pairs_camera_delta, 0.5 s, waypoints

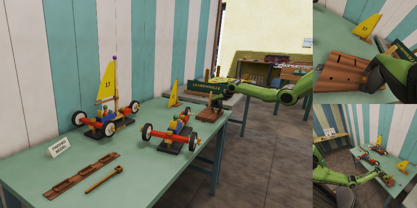R 394 50 1361, -3 95 30, -51 -28 81, 16, tips 15 25 124, 15 69 125, 6 44 75, -10 40 67. Base. Camera 493, 3 -95 -31

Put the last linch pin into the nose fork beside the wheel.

position x=+0 y=+0 z=+0 rotation rx=-0.1 ry=+0.2 rz=-0.2 grip=-9 thumb thumb_x=+0 thumb_y=+8 thumb_z=+0 index index_x=+0 index_y=-7 index_z=+0 middle middle_x=+0 middle_y=+0 middle_z=+0 ring ring_x=+0 ring_y=+0 ring_z=-2 | base forward=+0 left=+0 turn_left=+0.0
